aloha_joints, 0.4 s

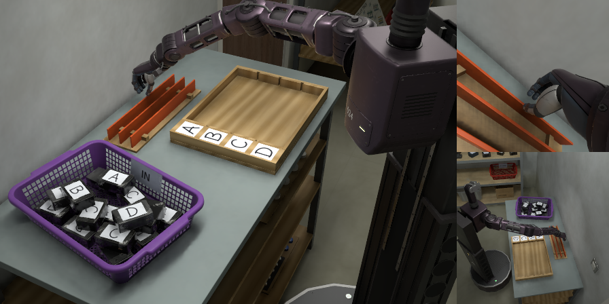R joints 82 64 -120 49 82 -23 43, 526 -601 74, 6 -6 -100, 78 -62 8, 16, tips 13 25 104, 18 53 105, 3 54 105, -10 54 102, -23 56 92. Torso joints 728. Base. Camera 606 836 924, -19 -77 -61, -97 23 1
[1.433, 1.121, -2.094, 0.847, 1.439, -0.407, 0.743, 0.20, 0.013, 0.025, 0.104, 0.018, 0.053, 0.105, 0.003, 0.054, 0.105, -0.010, 0.054, 0.102, -0.023, 0.056, 0.092, 0.728, 0.000, 0.000, 0.000]

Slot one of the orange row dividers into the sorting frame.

[1.361, 1.057, -2.014, 0.709, 1.666, -0.474, 0.502, 0.20, 0.012, 0.025, 0.104, 0.018, 0.054, 0.105, 0.003, 0.054, 0.105, -0.010, 0.055, 0.102, -0.023, 0.056, 0.092, 0.728, 0.000, 0.000, 0.000]
